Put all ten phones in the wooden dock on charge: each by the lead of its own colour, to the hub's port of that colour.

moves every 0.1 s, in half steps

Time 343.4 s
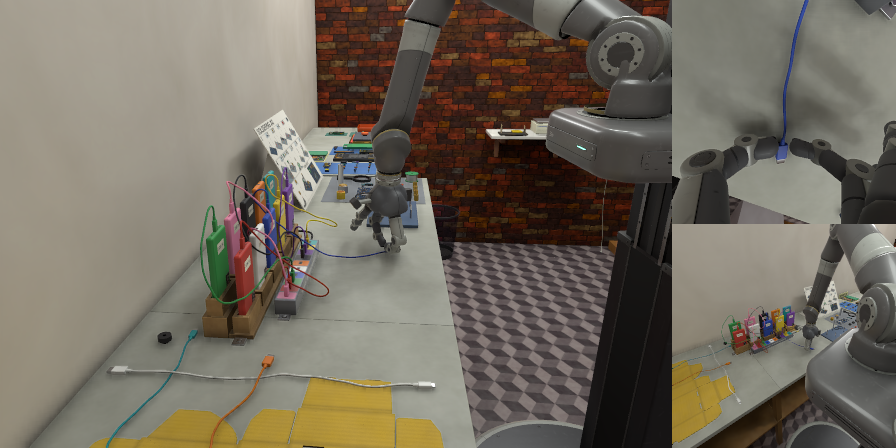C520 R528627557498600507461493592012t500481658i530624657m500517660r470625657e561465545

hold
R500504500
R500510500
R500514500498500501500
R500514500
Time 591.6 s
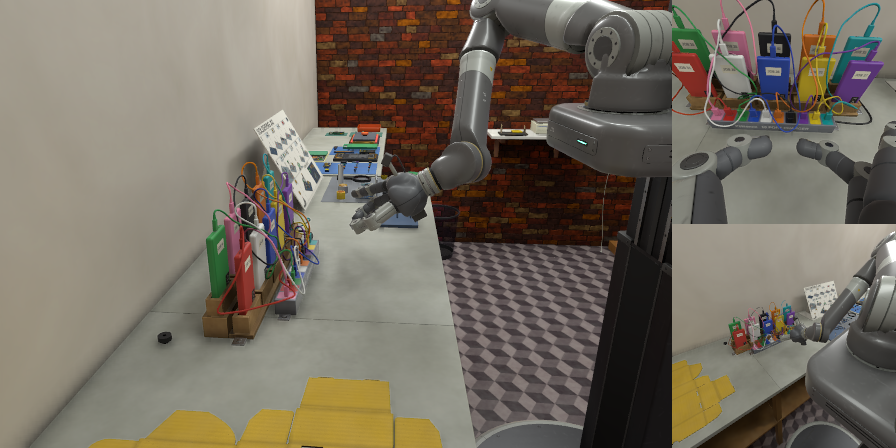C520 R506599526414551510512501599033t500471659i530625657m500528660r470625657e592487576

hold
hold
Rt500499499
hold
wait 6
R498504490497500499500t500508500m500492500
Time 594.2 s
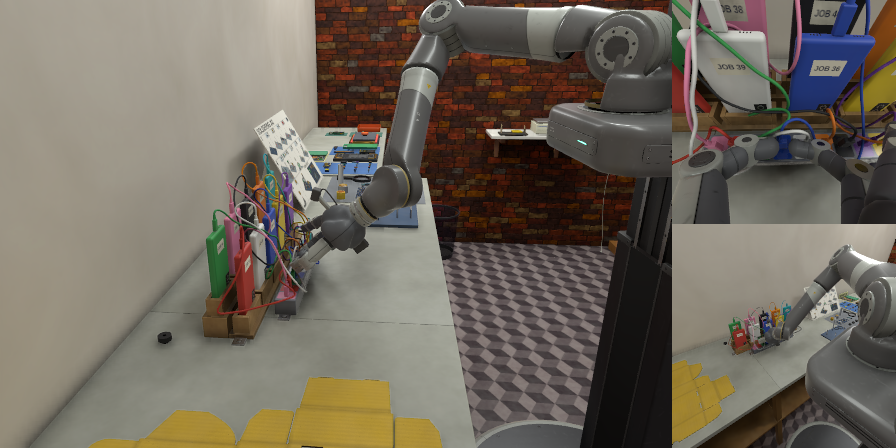C520 R475615511425564515519499598011t500482657i530625656m500516660r470622659e559497557

R487500501r500504497
R491500499
Rt500499501i500499501r500503498
hold
Rt500498502
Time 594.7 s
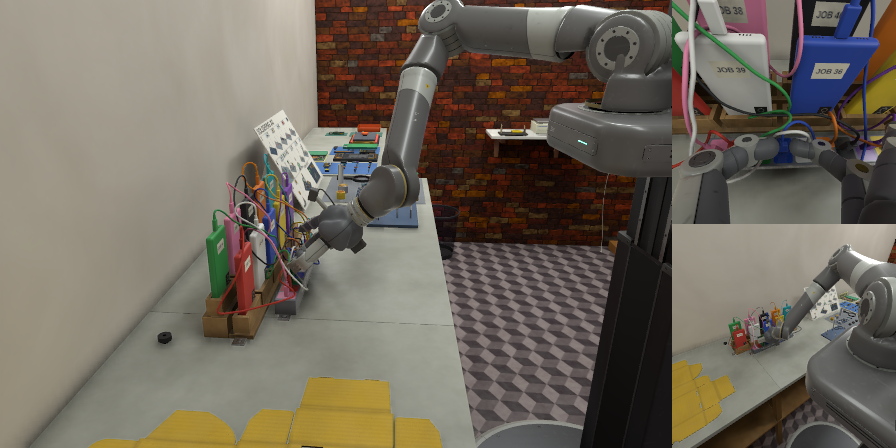C520 R474615511425564515519499598011t500482657i530625657m500517660r470625656e559496556

hold
Rt500503501m500496500
Rt500504501m500495500
R496500500
Rt500504500m500495500
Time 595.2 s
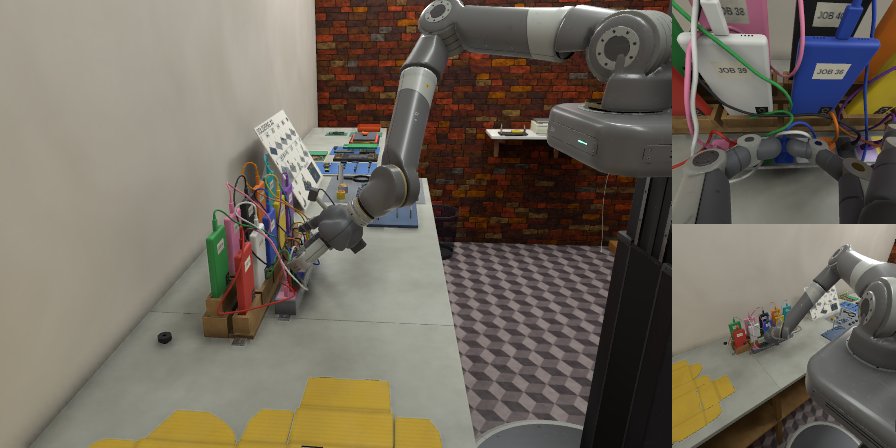C520 R474615510425564515519500598005t500485658i530625657m500513660r470624658e559496556

Rt500504500m500495500
Rt500504500m500495500
Rt500504500m500495500
Rt500504500m500494500
Rt500500499m500498499
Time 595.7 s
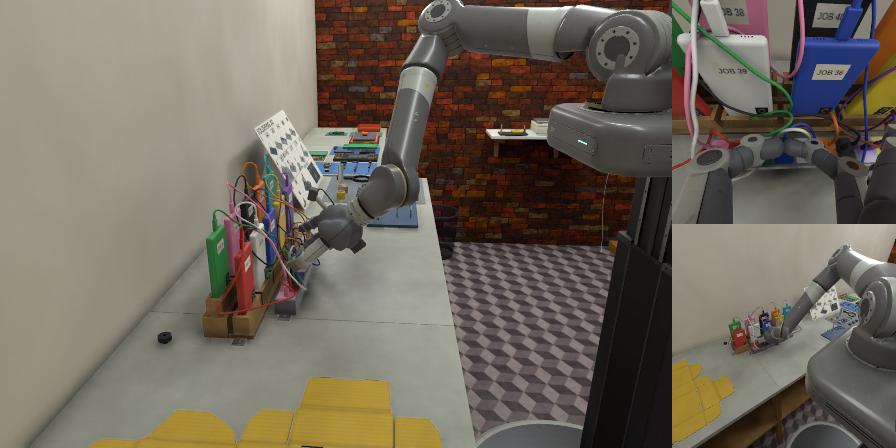C520 R473615510425564515519500598000t500488659i530625657m500509662r470624658e559496556

R498502501t500506497i500497502m500490494r500499501
R498506501t500511493i500494505m500482488r500495504
R498510501t500515490i500493506m500476483r500491507
R498516501i500492506r500491507
R500520500499500498500i500492506r500492506
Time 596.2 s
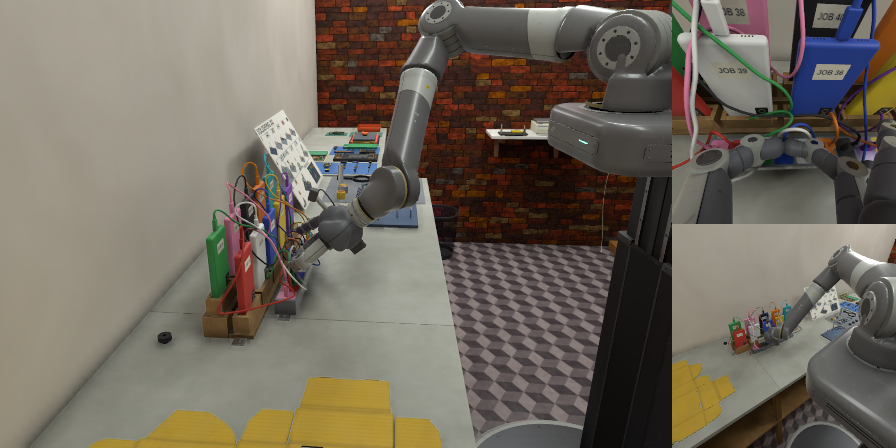C520 R473615510424563515519499598000t500488658i530618663m500509661r470616664e559497556

R500524500i500492506r500492505
R498502501500500500500i500492505r500492505
R496498500499500498500i500492505m500476484r500492505
Rt500514491i500492505r500492505
Ri500492505m500479486r500492505
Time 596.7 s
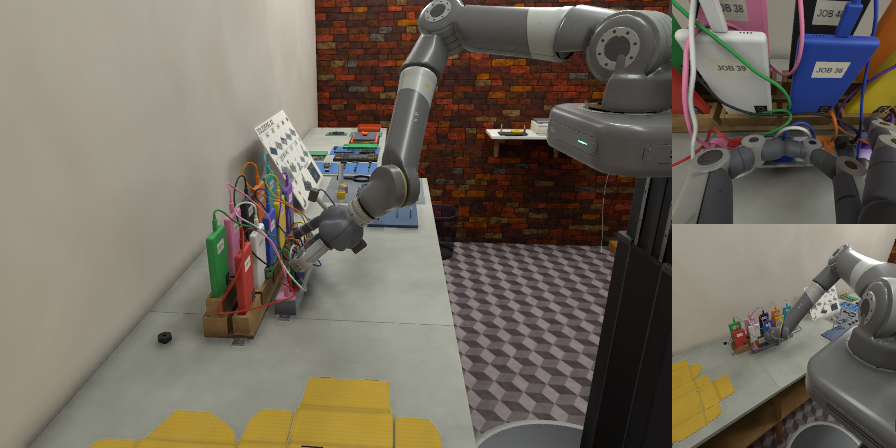C520 R474615511425564515519499598000t500489657i530607670m500506659r470610668e558496556

Ri500492505r500492505
Ri500492504r500492505
Ri500493504r500492505
R493500499501500502500t500512493i500497502m500480487r500493504
R495500498506500499500t500505496i500509495m500490493r500501499
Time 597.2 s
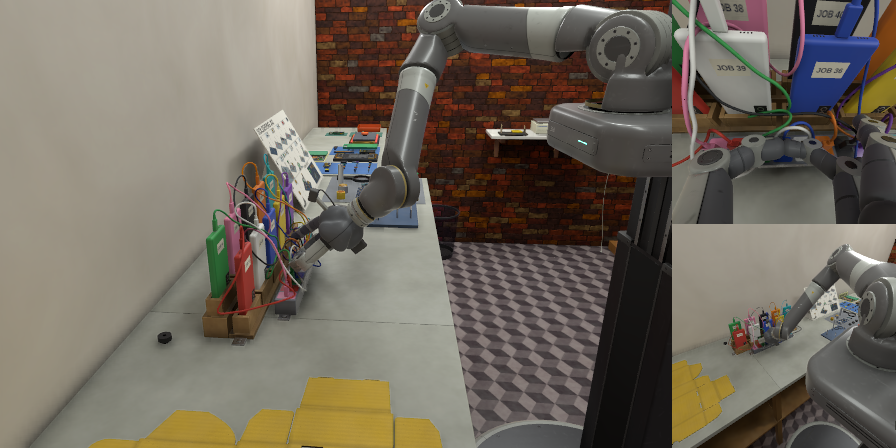C520 R474615511425564517520497598000t500489657i530598675m500506659r470608670e558496556

R495500498508498499500t500496500i500520487m500503499r500512491
R495500498504498500500t500492502i500521487m500510501r500517487
Rt500491502i500518488m500511502r500515489
Rt500491502i500511491m500511502
Rt500492502m500504501
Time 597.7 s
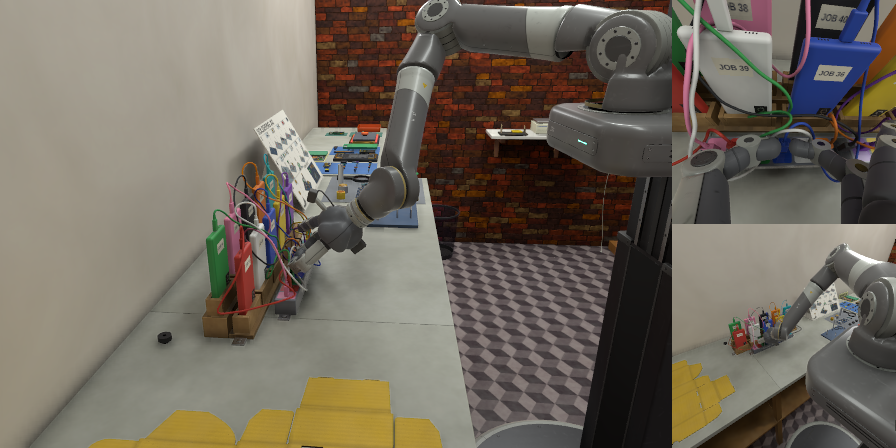C520 R474615511425564518519494598010t500484656i530622660m500517660r470625657e557496554

Rt500492502i500503497m500502500
Ri500505496
Rt500494503
Ri500504496
Rt500502502i500501499m500496500
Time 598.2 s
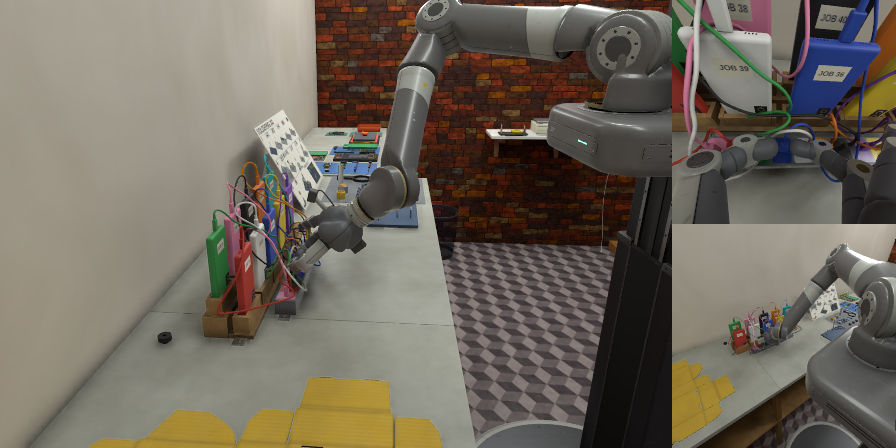C520 R474615511425564518518495598014t500480656i530625657m500518660r470625657e557496554

R496502500t500504502m500495500
hold
Rt500504501m500495500
Rt500503501m500495500
Rt500503500m500495500
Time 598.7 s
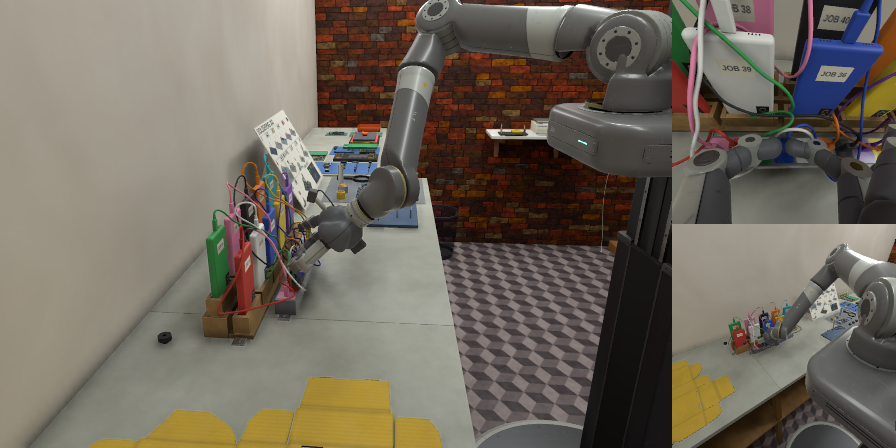C520 R473615510425564517518495598002t500486658i530625657m500511660r470625657e557495554

Rt500504500m500495500
Rt500504500m500500499
Rm500501500
Rt500504501
R497504503t500504500
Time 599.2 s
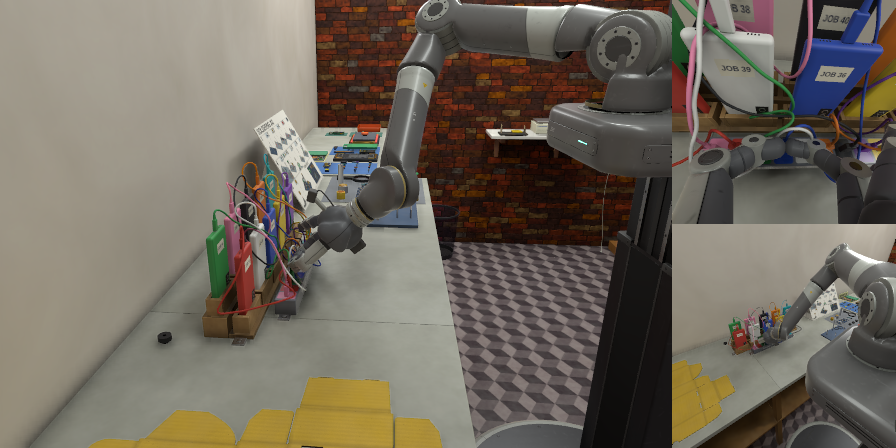C520 R473615510425564517518495598000t500490658i530625657m500511660r470625657e557496554

R497508503t500499500m500499499
R496512506t500501499i500497503m500495498r500498502
R496514506t500501498i500493506m500493497r500493506
R496518506t500502499i500493506r500491508
R496522506i500492506r500491507
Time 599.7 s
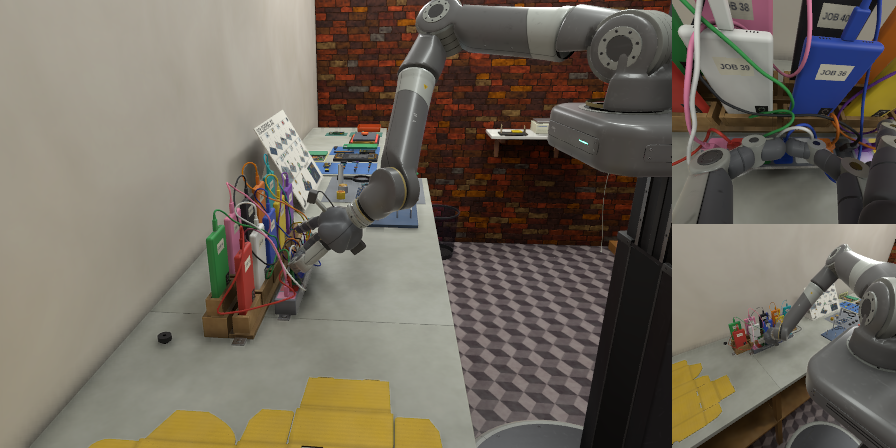C520 R474616510425564517518495598000t500490656i530619662m500511660r470618663e557496554

R495522504i500492506r500493506
R496502502500500500500i500492506
R494498501502502499500i500492505r500498501
R492500501502502499500i500492505
Rr500497502
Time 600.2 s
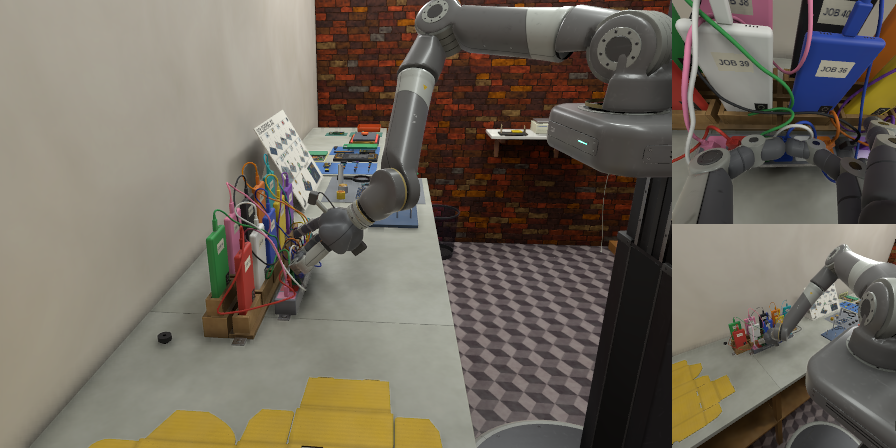C520 R474616510425564518518494598000t500489657i530607670m500511660r470611668e556496554

Ri500494503r500495503
Ri500495503
hold
Ri500497502r500495503
R498500501500500500500
hold
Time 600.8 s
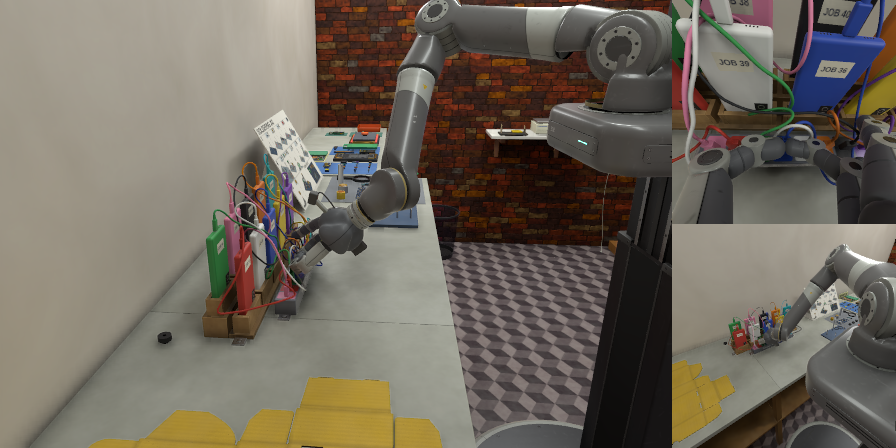C520 R474616511425564518518494598000t500489657i530601674m500510660r470607670e556496554

hold
hold
R500500500
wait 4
R497500499t500502499i500501499m500495497r500498501
R494500501t500498500i500510494m500499499r500506496
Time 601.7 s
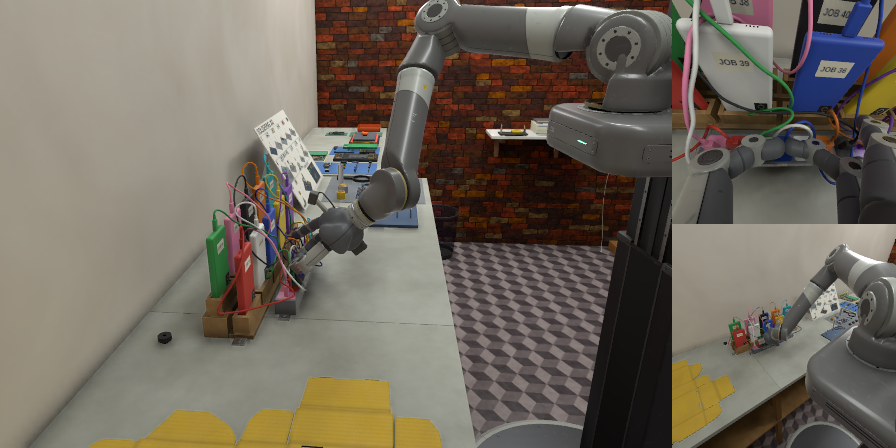C520 R474616511426564518518494598000t500489657i530601674m500510660r470607671e556496554

R492500501500502500500t500494500i500516490m500504499r500514490
Rt500492501i500519488m500506500r500515489
Rt500491501i500515489m500506500r500513489
R494500501t500491502i500510491
Rt500492503
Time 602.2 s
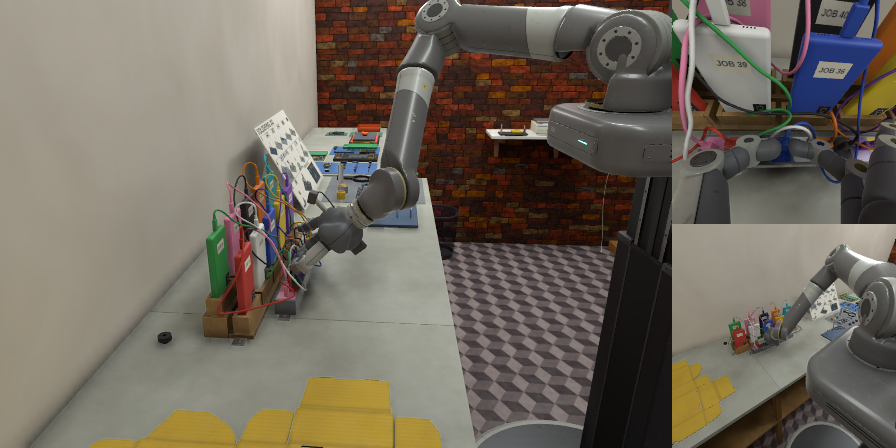C520 R474616511426564518519494598009t500484655i530621660m500516660r470623658e556496554

Rt500492503
R495500498t500492504i500505496m500501500
Ri500505496r500501500
R499498498t500493505
R505496496
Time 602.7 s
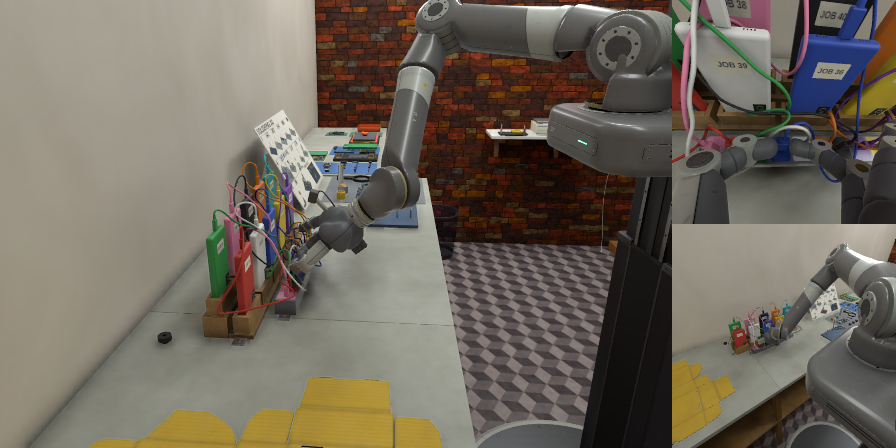C520 R474615511425564518518494598014t500479658i530624658m500517660r470626656e557495554

R517496495t500495504
R533492495t500497503
R546488495t500502500
R556484493t500505498
R560484494
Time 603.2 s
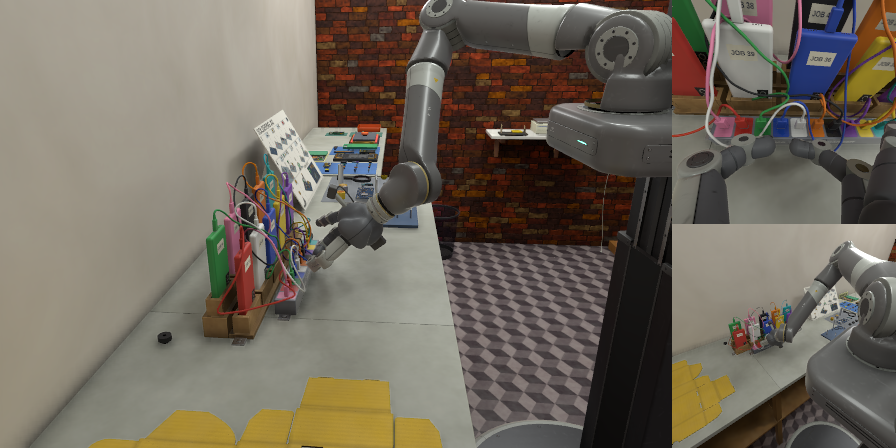C520 R486612509426564518519494598015t500478660i530625657m500517660r470625657e560494557

R558486493
R547488493t500502499
R531492495
R516496497e511508510
R506500499e508508508
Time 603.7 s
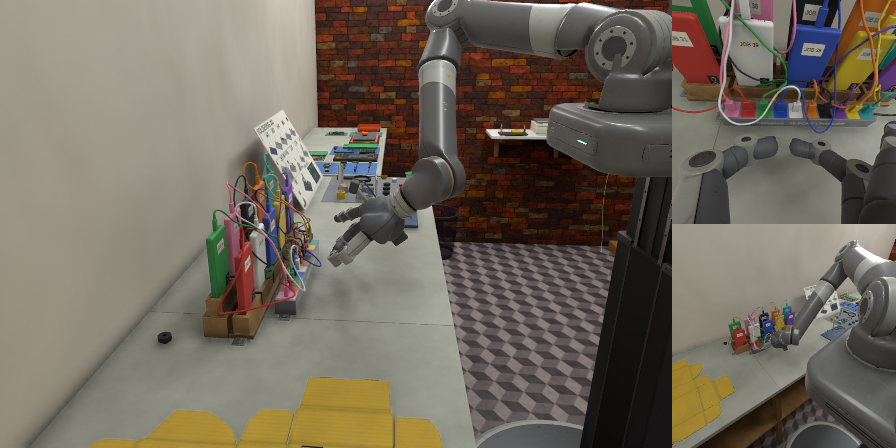C520 R495610508426564519519494598013t500481658i530625657m500517660r470625657e564493560

Re500502500
hold
hold
R502500499
hold
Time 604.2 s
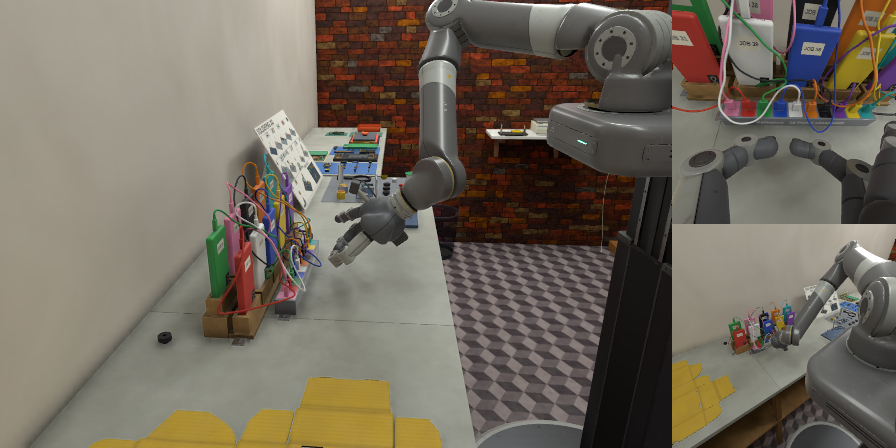C520 R495610508426564518519494598013t500481658i530625657m500517660r470625657e564493560

R497500493501500502500
R491500484
R482500469499500503500
R477500456499500503500
R470504452500500504500
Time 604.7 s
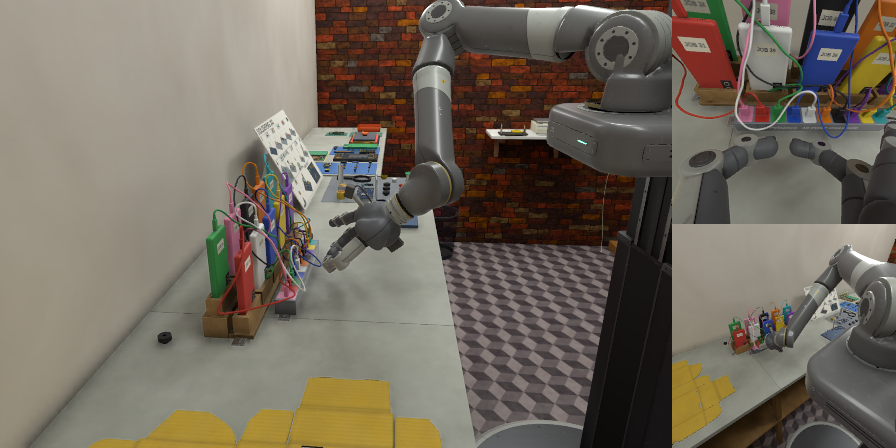C520 R491610500424563518519494598013t500481658i530625657m500517660r470625657e559497557

R462504453500500504500
R459508465
R459510481499498503500
R458510494
R460510502500500500500
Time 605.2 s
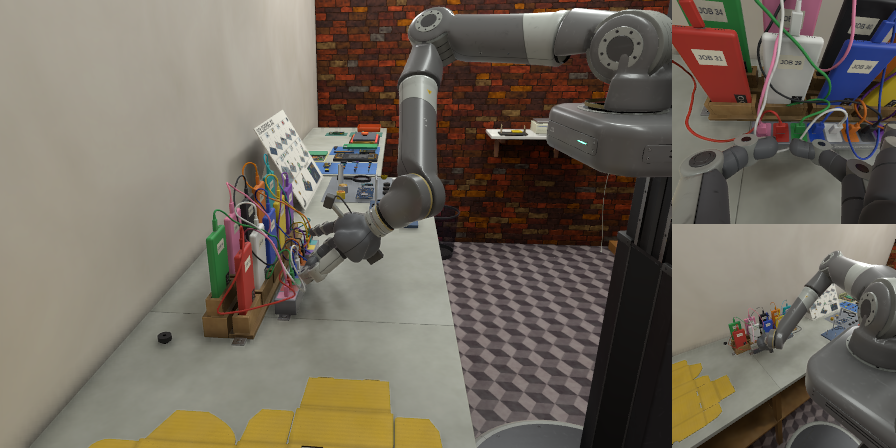C520 R479612494423561518519495598013t500481658i530625657m500517660r470625657e552502550

R462508503
R468506503
R476502504e500506500
R480500504e501502502
R486500504e499498498
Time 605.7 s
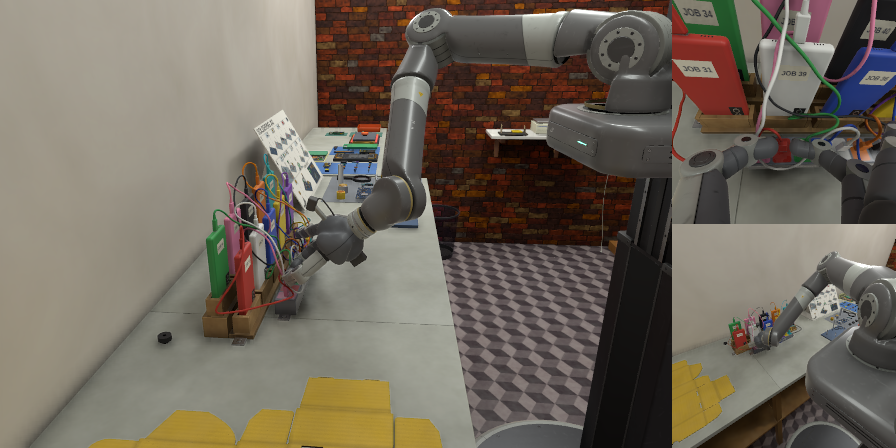C520 R472613495423561518519495598013t500481658i530625657m500517660r470625657e551502548

R492500501e496496495
R496500500e497498497
hold
Rt500500499
hold
Rt500503500m500497500
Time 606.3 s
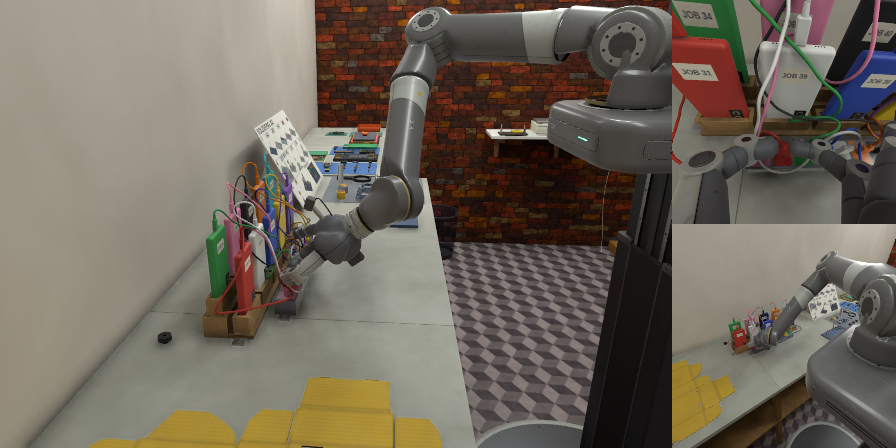C520 R471613495423561518519495598012t500481657i530625657m500517660r470625657e550502548

R501504502t500504500m500495500
R499506503
R499506503t500504500m500495500
R498506501t500504500m500495500
Rm500495500
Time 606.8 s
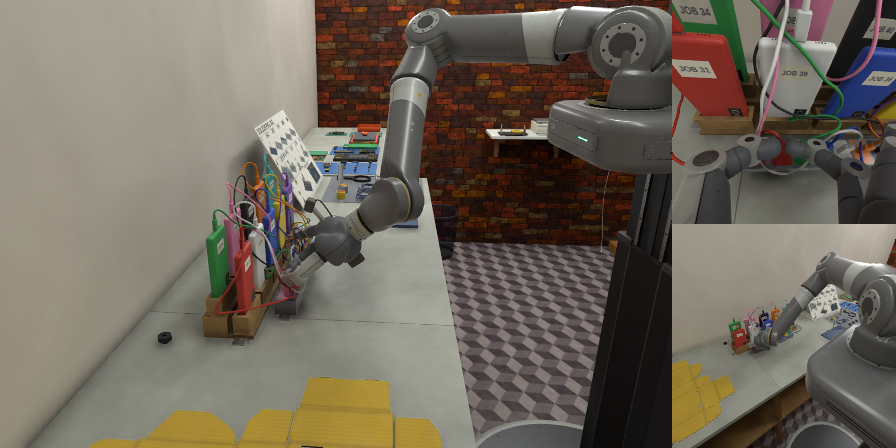C520 R471614495423561517518495598002t500485657i530625657m500511660r470625657e550502548

R499504503t500504500m500495500
Rt500504500m500495500
Rt500501500m500500499
Rt500502499i500499501m500496498r500499501
R497506503t500503498i500495504m500494496r500495505
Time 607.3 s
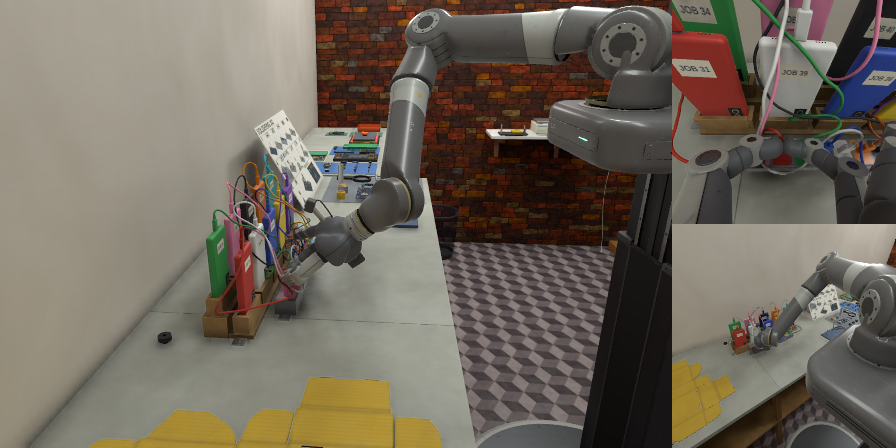C520 R471614495423561517518495598000t500487658i530625657m500508660r470625657e550502548

R499508503i500492507r500491507
R499512503i500492506r500491507
R499516503i500492506r500492506
R497518503i500492506r500492506
R496518502i500492505r500492505
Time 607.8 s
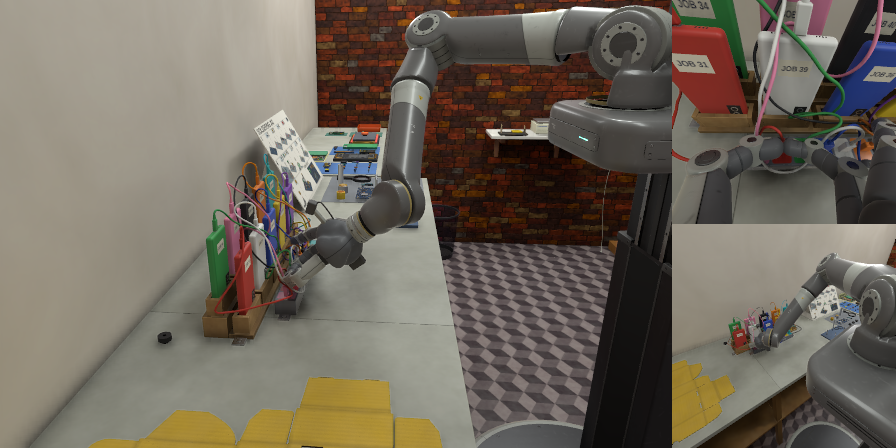C520 R472616495422561517518495598000t500487657i530614665m500508660r470614666e550504548

R494520502i500492505r500492505
R494522501
R496502500i500492505r500492505
hold
Ri500493504r500492505
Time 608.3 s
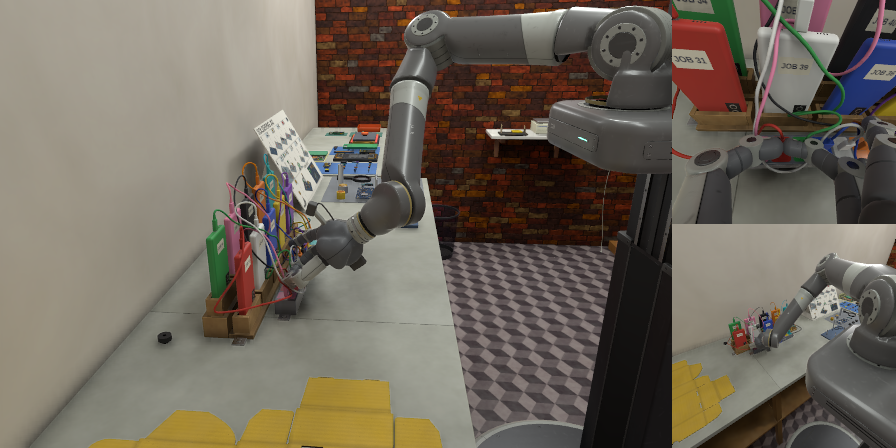C520 R472616495423561518518494598000t500487657i530605671m500508660r470611668e550503547

Rr500492505
Rr500492505
Ri500497501r500492505
hold
R500500500500500500500
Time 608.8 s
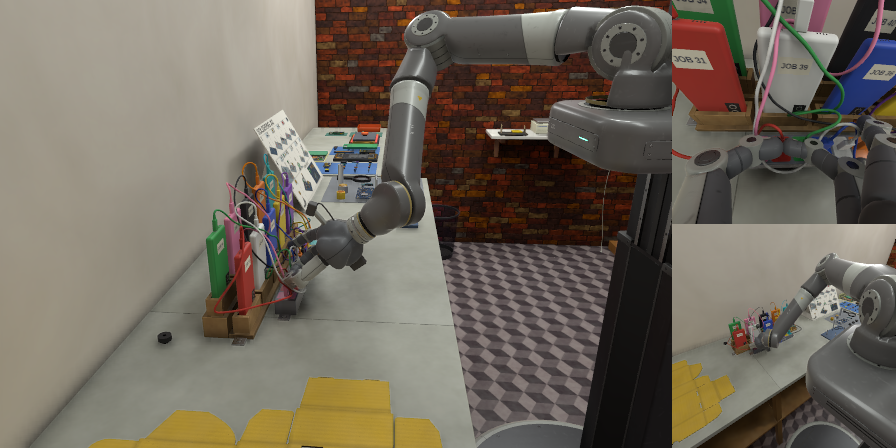C520 R472616495423561519519494598000t500487657i530601673m500508660r470609669e550503547

hold
R497502499
hold
R500500500500500500500
hold
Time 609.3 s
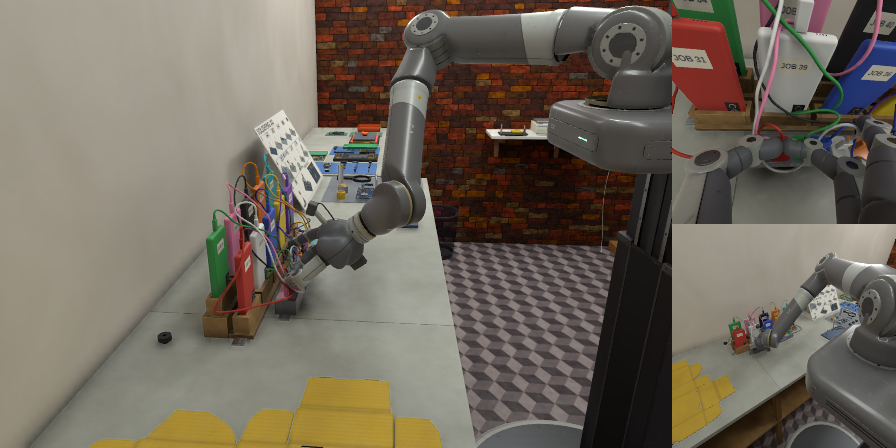C520 R473616495423561520519492598000t500486658i530601673m500507660r470606671e549503547

hold
hold
Rr500496502
R495502498498500501500t500502499i500504498m500498498r500501499
R490502498496500502500t500498499i500513492m500504499r500511492
R491502499t500495500i500521486m500508500r500516489
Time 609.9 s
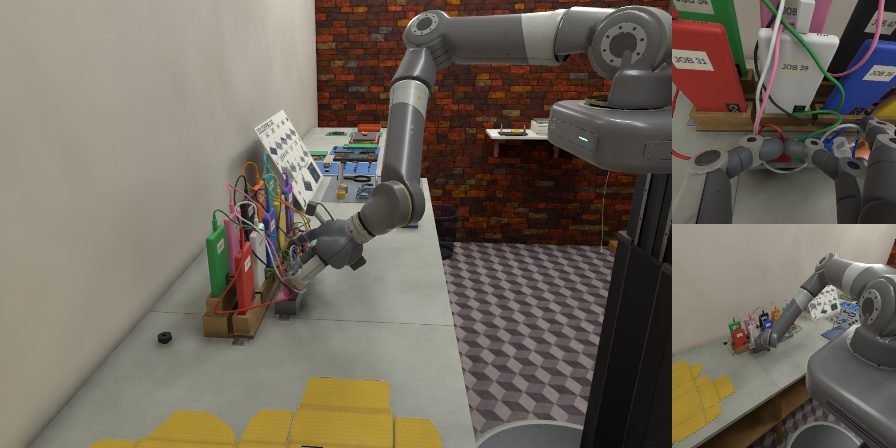C520 R472616495423561519519494598000t500487656i530607669m500509659r470611667e549503547

Rt500494501i500520486m500509501r500516488
R494500501498500501500t500493502i500516487r500511491
Rt500493503i500511491r500504496
Rt500493503m500501500r500504496
Rt500493503i500501500
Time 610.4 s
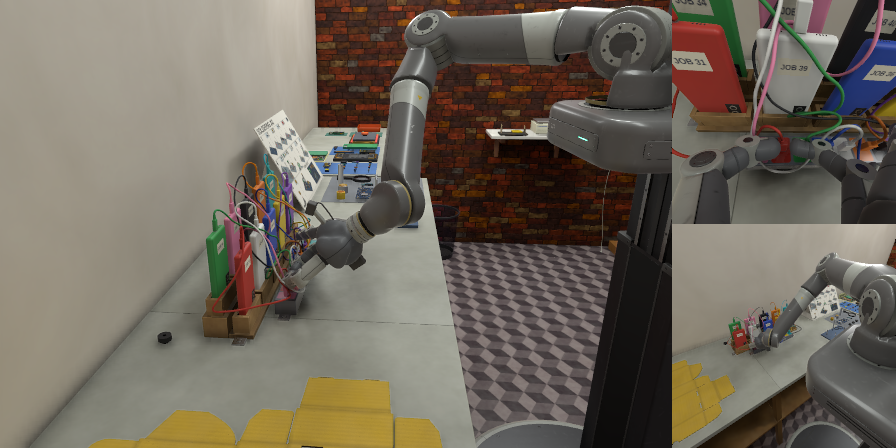C520 R472616495423561518518495598010t500483656i530628654m500517660r470621660e550503547

R497498499t500493504i500498503r500503497
R499496498t500493504
R506494498
R515492495
R533490495t500499501r500503497
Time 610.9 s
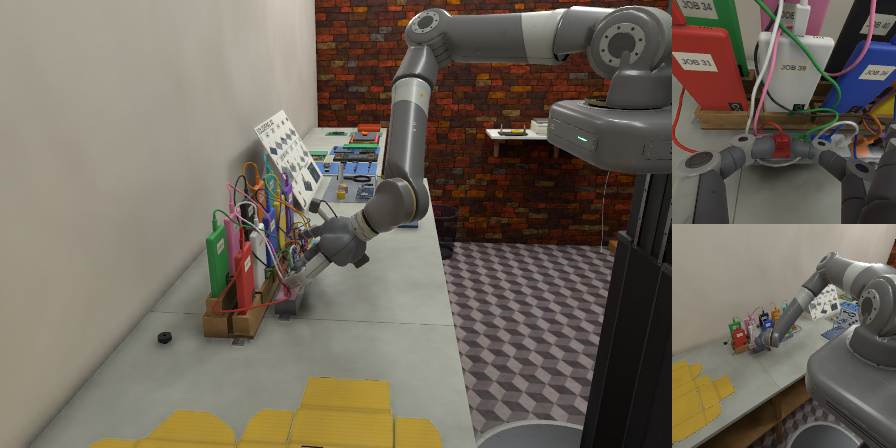C520 R475614495423561518519495598017t500477660i530625657m500517660r470620661e550502548

R550484496499500503500t500503499
R565476498497498508500t500504498
R575470502496498515500r500503497
R580462509494496522500
R580454513493496529500r500503497
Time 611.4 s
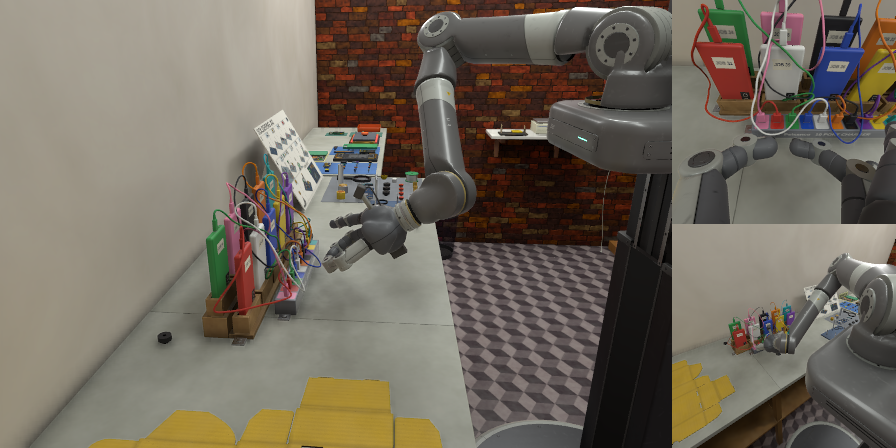C520 R494606495415551514517501599013t500480658i530625656m500517660r470618663e559504557

R578446519495496533500r500503497
R575440522499496533500t500501500r500503497
R563440525504496529500
R550446524507496525500r500505496
R533458521508498518500
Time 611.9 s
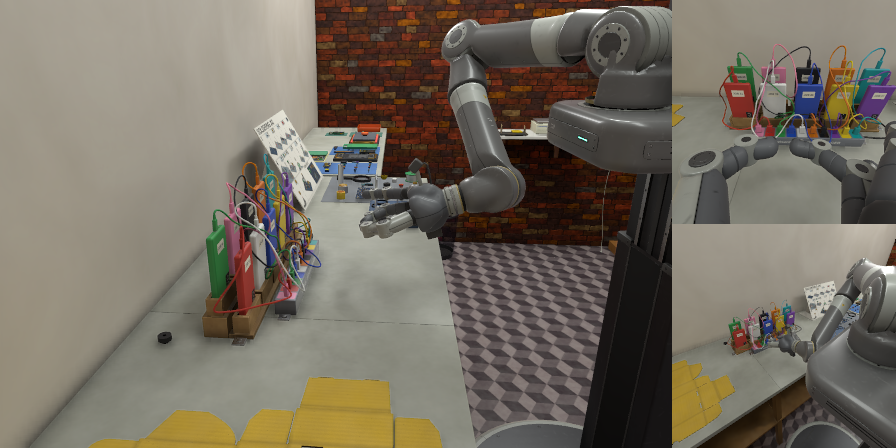C520 R511590501405528511512503599013t500481658i530625656m500517660r470617664e576508570

R522472515507500512500
R509486507r500505496
R503496501502500504500r500504496
R500500500
Rr500504496
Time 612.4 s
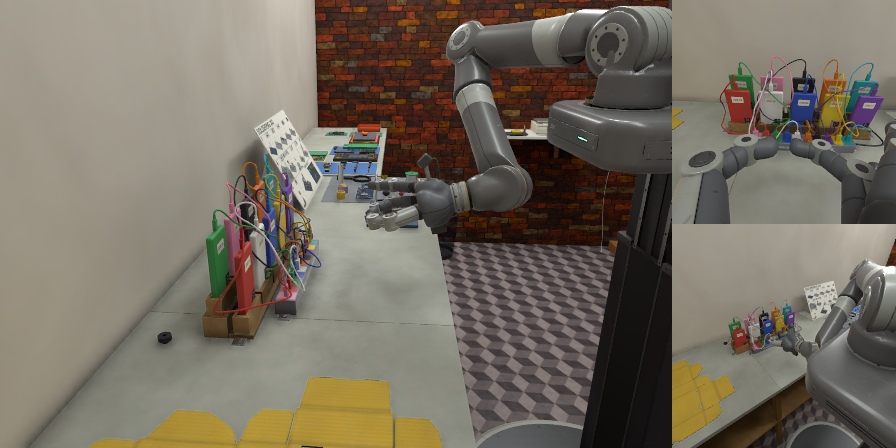C520 R513587503404524511512501599012t500481658i530625656m500517660r470621661e579508572

Rr500503497
hold
Rt500493500m500507500
Rt500486502m500514500r500503497
Rm500513500
Rt500490501r500503497
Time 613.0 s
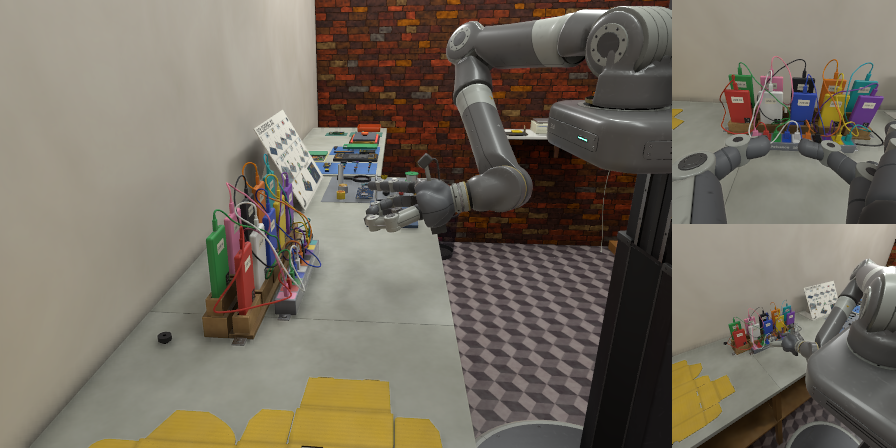C520 R513587503403524511512501599035t500470660i530625656m500529660r470619662e579509572

Rr500503497
Rt500498499r500503497
Rt500500499r500503497
Rt500500499
hold
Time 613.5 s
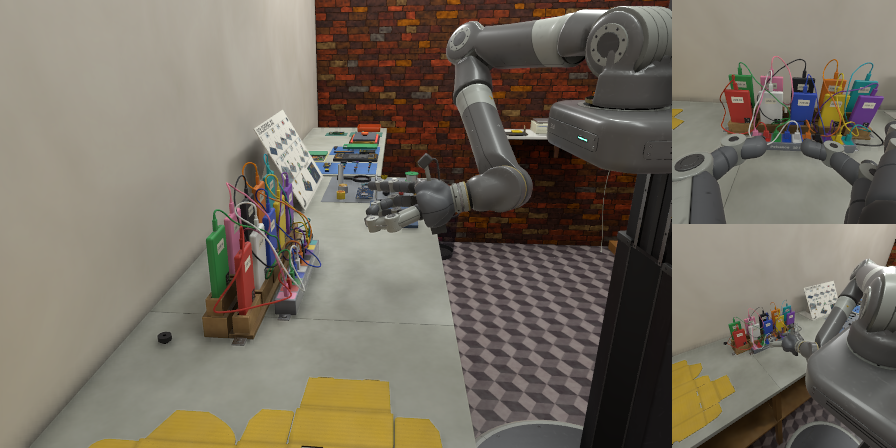C520 R513587503404524511512501599040t500467658i530625656m500531660r470616664e579509572

hold
hold
hold
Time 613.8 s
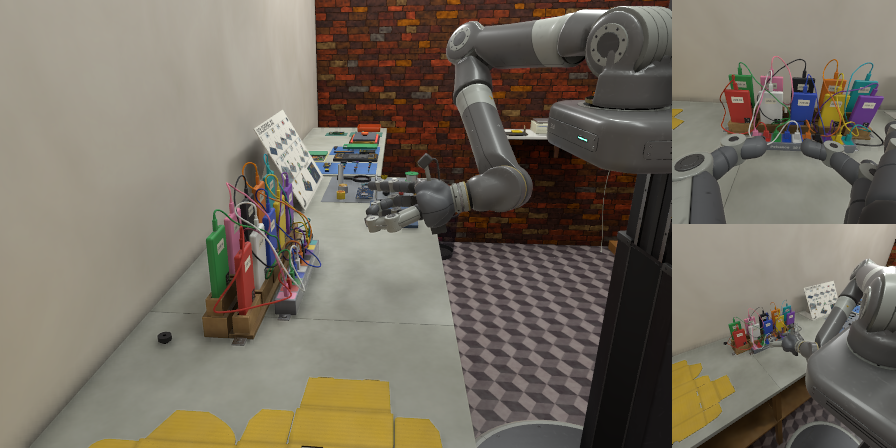C520 R513587503404524511512501599040t500467658i530625656m500531660r470616665e579509572

hold
hold
hold
hold
hold
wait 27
done
